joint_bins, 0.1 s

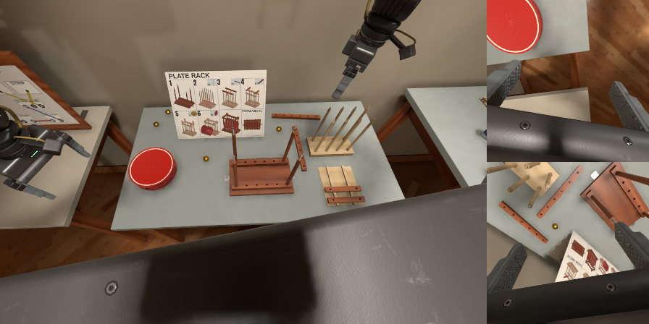R joints 124 46 -131 98 -66 24 89, 532 -386 1184, 1 11 -99, -76 64 6, 110. L joints 119 59 -122 129 -75 7 -143, 402 380 1133, 0 0 -100, -87 50 0, 110. Torso joints 896. Base. Head -11 61. Camera 114 -12 1573, 47 -9 -88, -18 -98 0

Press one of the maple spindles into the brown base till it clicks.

130 129 125 130 126 124 126 255 128 128 128 128 128 127 128 255 129 128 128 128 128 128
